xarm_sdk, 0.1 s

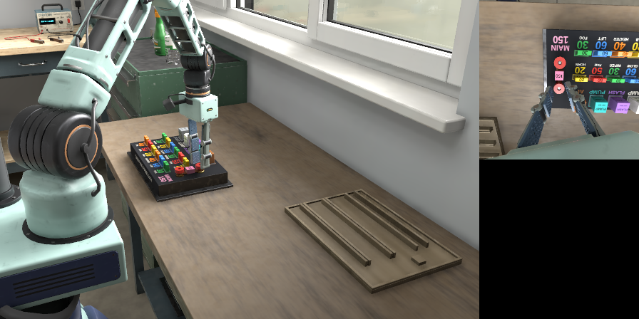R 411 383 86, 0 0 -100, -28 96 0, 31. Base. Camera -15 -785 645, 39 82 -41, 91 -42 0
arm.set_servo_cartesian([411.2, 382.7, 86.5, -179.9, -0.1, -163.6])
arm.set_gripper_position(190)
base.move(0.0, 0.0, 0.0)

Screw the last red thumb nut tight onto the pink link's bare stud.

arm.set_servo_cartesian([411.1, 382.4, 84.4, -179.9, 0.0, -161.3])
base.move(0.0, 0.1, 0.0)
